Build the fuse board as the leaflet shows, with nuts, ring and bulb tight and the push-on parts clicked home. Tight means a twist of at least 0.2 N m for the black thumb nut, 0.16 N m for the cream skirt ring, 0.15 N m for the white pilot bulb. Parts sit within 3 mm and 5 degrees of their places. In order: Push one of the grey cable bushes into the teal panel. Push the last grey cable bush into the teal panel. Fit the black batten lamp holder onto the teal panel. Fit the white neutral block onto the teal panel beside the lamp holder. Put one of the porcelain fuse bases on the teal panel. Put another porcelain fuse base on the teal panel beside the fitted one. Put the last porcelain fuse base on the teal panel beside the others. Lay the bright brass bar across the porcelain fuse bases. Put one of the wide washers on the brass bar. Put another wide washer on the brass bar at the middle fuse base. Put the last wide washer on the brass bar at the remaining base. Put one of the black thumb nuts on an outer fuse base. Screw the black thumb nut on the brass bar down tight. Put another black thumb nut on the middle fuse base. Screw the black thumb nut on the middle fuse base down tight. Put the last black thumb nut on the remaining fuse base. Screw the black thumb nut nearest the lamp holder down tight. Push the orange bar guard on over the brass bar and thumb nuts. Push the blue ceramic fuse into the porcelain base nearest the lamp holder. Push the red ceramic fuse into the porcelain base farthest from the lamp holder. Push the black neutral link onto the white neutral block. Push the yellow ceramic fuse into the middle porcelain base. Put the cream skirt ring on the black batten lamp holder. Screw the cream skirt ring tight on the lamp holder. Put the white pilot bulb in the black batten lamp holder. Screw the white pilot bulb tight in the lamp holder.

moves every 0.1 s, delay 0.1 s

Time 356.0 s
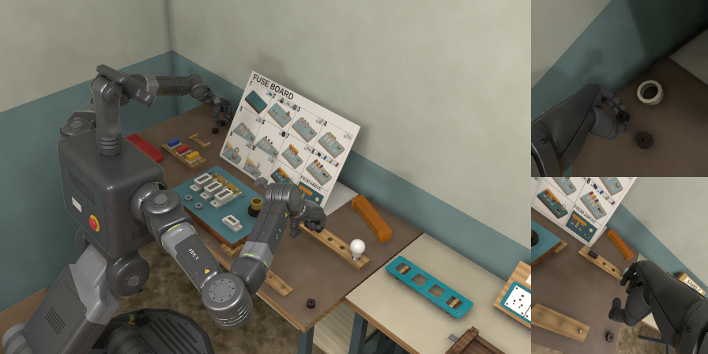C538 R531777542500600500575500567016t518525607i517568608m506543574r490540566l479539560e482745455 L462815742500600500426500433018t516471624i523437625m507438626r490460561l479461556e377747689

L493468494l500499498
L487465488i499506499r500499498l500499498
L477469480
L469476471t500486496m500507497l500499498
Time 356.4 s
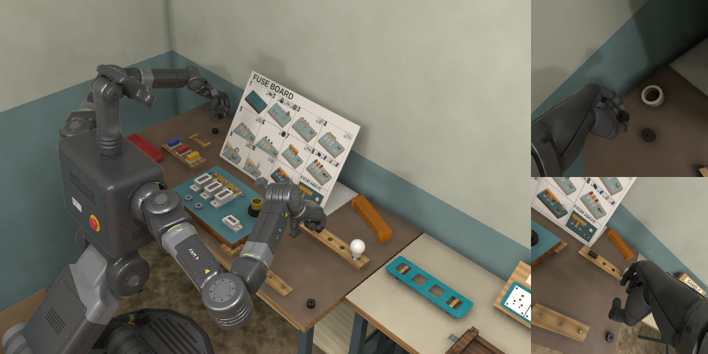C538 R531777542500600500575500567016t518525607i517568608m506543574r490540566l479539560e482745455 L459804739500600501426501433018t516471624i523437625m506438625r490460558l479460553e371741690

L463487464499499500500t500485496i499507498m500508497r500499499e450490496
L462494459e453493494
L468497454499496500500r499499499
L476496448499494500500r499499499
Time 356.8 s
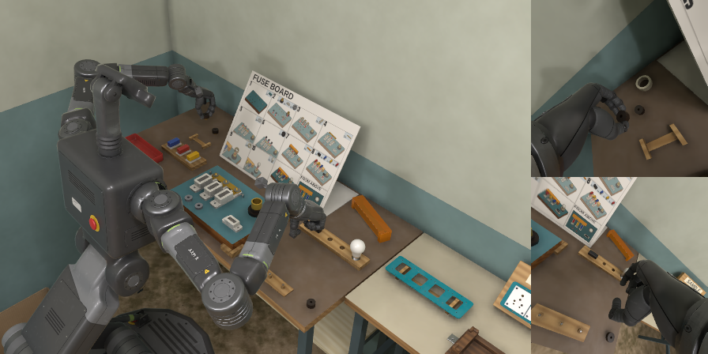C538 R530777542500600500575500567016t518525607i517568608m506543574r490540566l479539560e482746455 L446797726501600501427501432018t515470624i523437625m506438625r490459557l478459551e352736689

L488495445499491501500
L499493444499488501500
L510492445499486501500
L518492446499485501500e538486506
